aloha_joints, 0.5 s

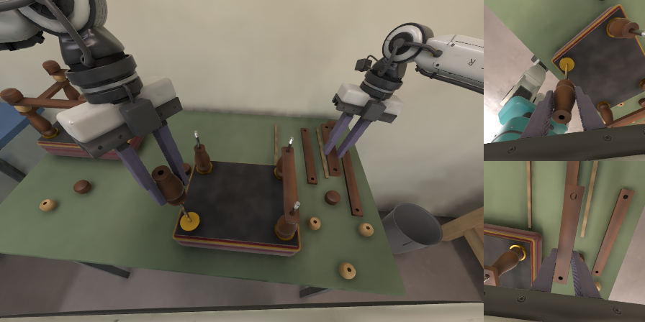R joints 91 49 -95 83 -74 86 -139, 490 -258 135, -14 21 -97, -16 -97 -18, 27. L joints 109 43 -95 117 -59 86 -55, 325 117 240, -23 -16 -96, 78 -62 -8, 40. Torso joints 377. Base. Camera 145 -2 539, 62 -2 -79, -3 -100 0
[1.903, 0.755, -1.661, 2.038, -1.028, 1.501, -0.968, 0.31, 1.594, 0.859, -1.657, 1.457, -1.295, 1.506, -2.419, 0.21, 0.377, 0.000, 0.000, 0.000]

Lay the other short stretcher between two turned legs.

[1.774, 0.709, -1.793, 2.050, -1.201, 1.375, -0.958, 0.23, 1.594, 0.860, -1.657, 1.458, -1.296, 1.507, -2.418, 0.00, 0.377, 0.000, 0.000, 0.000]
